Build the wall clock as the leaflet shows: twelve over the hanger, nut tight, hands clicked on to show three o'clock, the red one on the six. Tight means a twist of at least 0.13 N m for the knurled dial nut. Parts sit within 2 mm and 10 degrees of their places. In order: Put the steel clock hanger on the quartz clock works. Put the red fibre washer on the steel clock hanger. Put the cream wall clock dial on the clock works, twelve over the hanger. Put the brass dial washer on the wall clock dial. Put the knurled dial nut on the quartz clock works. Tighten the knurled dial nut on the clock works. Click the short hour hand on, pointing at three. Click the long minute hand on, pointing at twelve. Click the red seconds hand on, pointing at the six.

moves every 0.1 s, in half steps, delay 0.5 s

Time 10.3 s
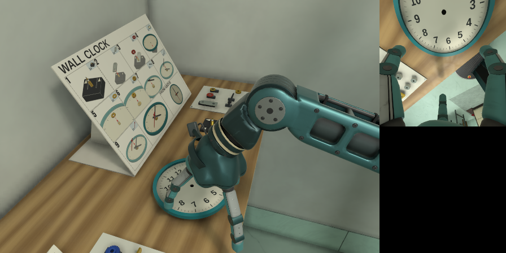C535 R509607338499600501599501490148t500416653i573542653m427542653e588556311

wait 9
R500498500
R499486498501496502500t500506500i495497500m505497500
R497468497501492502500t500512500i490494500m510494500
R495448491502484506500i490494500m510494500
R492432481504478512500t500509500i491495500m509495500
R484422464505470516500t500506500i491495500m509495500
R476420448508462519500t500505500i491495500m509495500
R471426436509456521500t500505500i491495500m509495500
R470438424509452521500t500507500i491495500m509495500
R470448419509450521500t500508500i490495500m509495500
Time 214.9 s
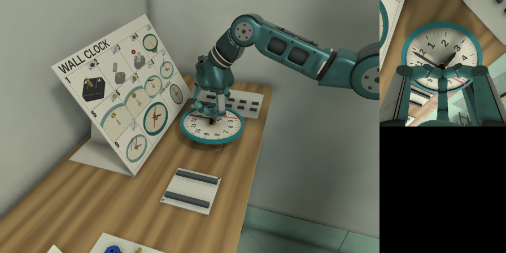C535 R514604411500600500597500477003t500491637i508505637m490506637e588557376

R500506500500508500500
R500504500
R500502500
hold
hold
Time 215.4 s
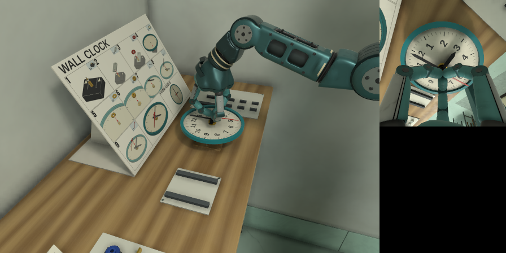C535 R514605411500600499596500471003t500491637i508505637m490506637e588557375

R500504500
R500506500
R500508500
R500510500
hold
R500510500
hold
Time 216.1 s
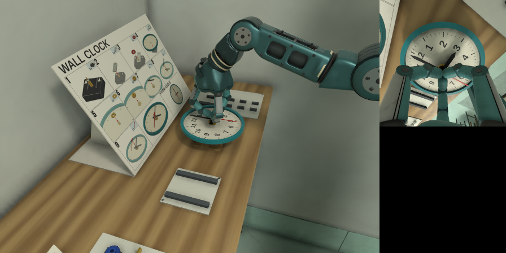C535 R514606411500600500595500469003t500491636i508505637m490506637e588557375

hold
R500512500t500507496i490495492m511493492
Rt500510493i486493488m514491488
R500514500i486493488m514491488
R500514500i486493488m514491488
Ri486493488m514491488
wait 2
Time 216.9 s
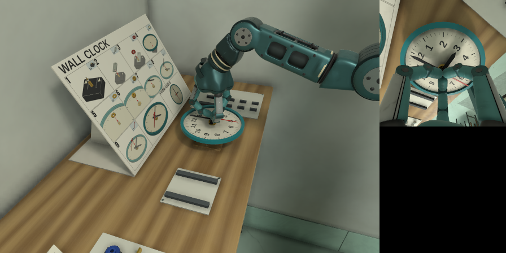C535 R514606411500600500595500469003t500491636i508505637m490506636e588557375

R500506500t500505497i492496495m508495495
R500500500t500500501i499500500m501500500
Rt500499500i501500500m499500500
Rt500498500i502501500m498501500
Rt500497500i503501500m497501500
Rt500496500i503502500m497502500
Rt500494500i506503500m495503500
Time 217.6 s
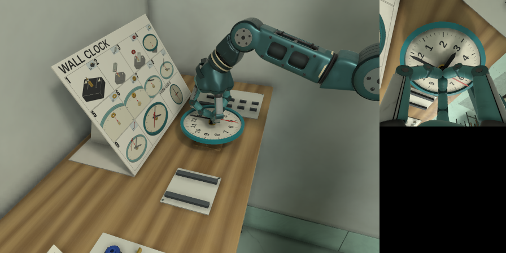C535 R514606411499600500595500469003t500491636i508505637m490506636e588557375

Rm496502500
R500498500500504500500m498501500
R500496500500508500500t500493500i506504500m495503500
R501498502500508500500t500488500i510506500m491505500
Rt500484502i514508502m486508502
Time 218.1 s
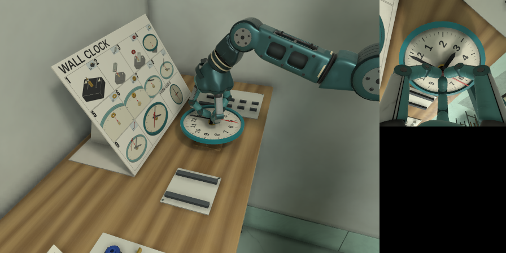C535 R514606411500600500595500469010t500487636i511506637m488507637e588557375

R501500502t500485507i516509510m484509510
Rt500485514i516509515m484509515
Rt500484513i513508511m487508511
Rt500487509i510506507m490506507
Rt500489505
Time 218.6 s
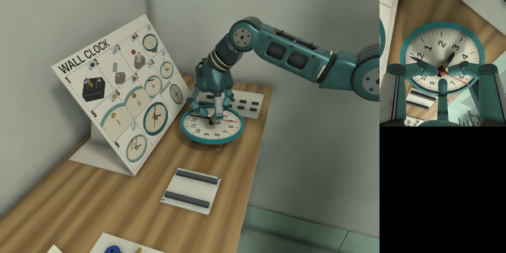C535 R514606412500600500594500465031t500475636i521512637m480512636e588557375

Rt500492501i505503502
Rt500495499i504502501
Rt500495499
Ri503502501
Rt500497500
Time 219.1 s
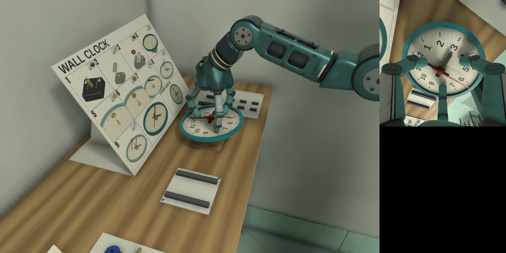C535 R514605412499600500593501465076t500456651i540523651m459524651e588557375

Rt500498501
Rt500499501
Rt500501501
Ri500500499
Rt500502501i499500499
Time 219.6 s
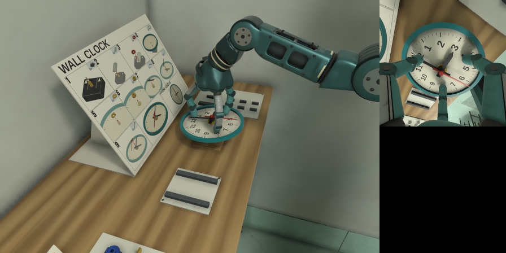C535 R514605412499600500593501465084t500449651i544525653m457525652e588557375

Rt500502501
Rt500503501i499499500
hold
R502504499t500504500i498499500
R502500499498498497500
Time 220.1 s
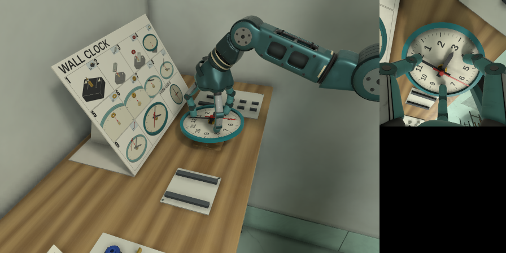C535 R514605412499600500593501464086t500447652i545526653m457525652e588557375

R502498499498496497500t500504500
R503498501499496498500t500504500
R503494501499494498500
R502490499499490498500
R502480499500486500500
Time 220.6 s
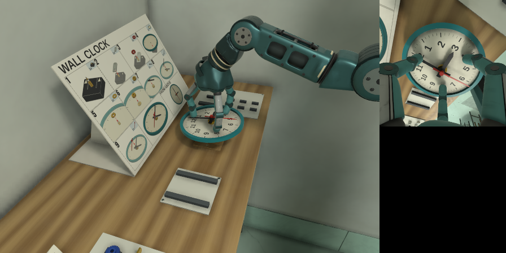C535 R514605412499600500594501465085t500448653i544525652m457525652e588557375

R502472499500480500500
R508464497502478503500t500499500
R516456492507476510500t500498500
R527454487511476517500
R536454482513478520500
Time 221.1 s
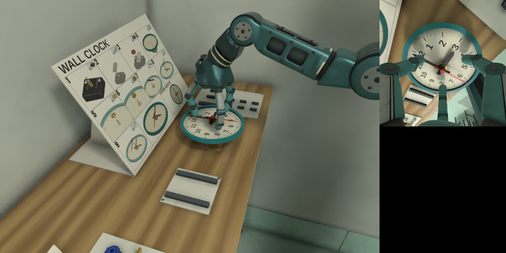C535 R514603412500600499596499471082t500452653i543525652m457525652e588556376

R542460480513478520500t500499500
R544466479514478522500
R540474481513482520500
R536482482511488517500
R526488485508492512500
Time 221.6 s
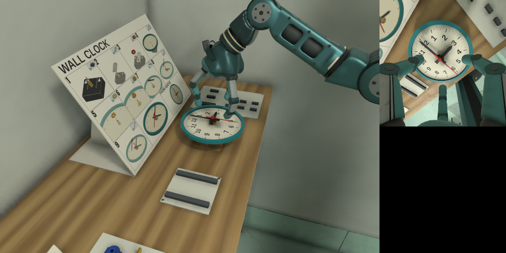C535 R518593410491600505599509491083t500451653i543525652m457525652e592559375

R516492492505494508500
R508496497
hold
R500502500500500500500
hold
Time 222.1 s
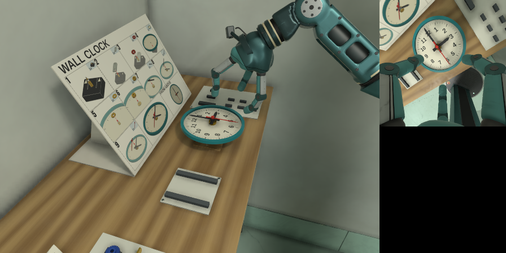C535 R528585405472595514596527509083t500450653i543525652m457525652e610565365

hold
hold
hold
hold
hold
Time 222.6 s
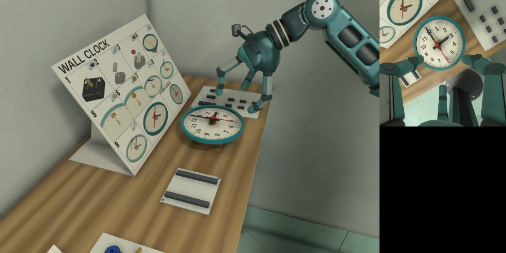C535 R529584404470594515595529511083t500450653i543525652m457525652e612565364

hold
hold
hold
hold
hold
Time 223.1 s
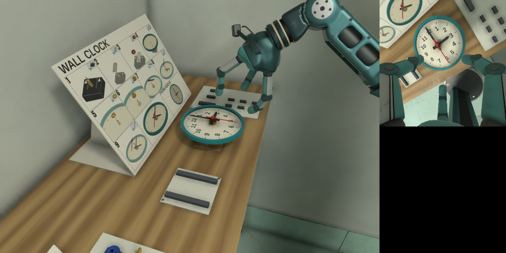C535 R529584404470594515595529511083t500450653i543525652m457525652e612565364

hold
hold
hold
hold
hold
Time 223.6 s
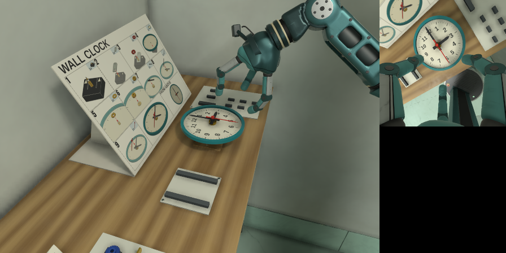C535 R529584404470594515595529511083t500450653i543525652m457525652e612565364

done
